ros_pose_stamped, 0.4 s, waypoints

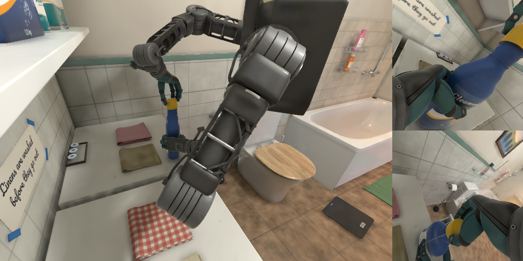R 396 -11 1141, -10 4 -99, -23 -97 -1, 42, tips 15 17 124, 22 71 125, 4 75 126, -12 70 122. L 387 -3 958, 51 -82 -27, -85 -53 1, 55, tips 12 -11 124, 21 -81 125, 4 -81 126, -13 -84 122. Base. Camera 66 667 1439, 25 -82 -52, -95 -30 3
right_pose: {position: {x: 0.3958, y: -0.0108, z: 1.1407}, orientation: {x: -0.992, y: 0.113, z: 0.053, w: 0.012}}
right_gripper: {position: 0.0417}
right_thumb: {thumb_x: 0.0154, thumb_y: 0.0165, thumb_z: 0.1242}
right_index: {index_x: 0.0215, index_y: 0.0710, index_z: 0.1252}
right_middle: {middle_x: 0.0038, middle_y: 0.0755, middle_z: 0.1255}
right_ring: {ring_x: -0.0122, ring_y: 0.0698, ring_z: 0.1220}
left_pose: {position: {x: 0.3866, y: -0.0034, z: 0.9582}, orientation: {x: 0.699, y: -0.384, z: 0.526, w: 0.295}}
left_gripper: {position: 0.0553}
left_thumb: {thumb_x: 0.0123, thumb_y: -0.0108, thumb_z: 0.1240}
left_index: {index_x: 0.0208, index_y: -0.0812, index_z: 0.1251}
left_middle: {middle_x: 0.0043, middle_y: -0.0809, middle_z: 0.1256}
left_ring: {ring_x: -0.0127, ring_y: -0.0835, ring_z: 0.1217}
base: {forward: 0.0000, left: 0.0000, turn_left: 0.000}

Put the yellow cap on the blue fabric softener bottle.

right_pose: {position: {x: 0.3952, y: -0.0105, z: 1.1282}, orientation: {x: -0.994, y: 0.113, z: -0.003, w: -0.007}}
right_gripper: {position: 0.0270}
right_thumb: {thumb_x: 0.0150, thumb_y: 0.0232, thumb_z: 0.1233}
right_index: {index_x: 0.0214, index_y: 0.0680, index_z: 0.1247}
right_middle: {middle_x: 0.0039, middle_y: 0.0729, middle_z: 0.1244}
right_ring: {ring_x: -0.0128, ring_y: 0.0674, ring_z: 0.1211}
left_pose: {position: {x: 0.3868, y: -0.0030, z: 0.9584}, orientation: {x: 0.699, y: -0.385, z: 0.526, w: 0.295}}
left_gripper: {position: 0.0398}
left_thumb: {thumb_x: 0.0117, thumb_y: -0.0200, thumb_z: 0.1233}
left_index: {index_x: 0.0209, index_y: -0.0764, index_z: 0.1247}
left_middle: {middle_x: 0.0046, middle_y: -0.0771, middle_z: 0.1251}
left_ring: {ring_x: -0.0130, ring_y: -0.0836, ring_z: 0.1217}
base: {forward: 0.0002, left: 0.0000, turn_left: 0.000}
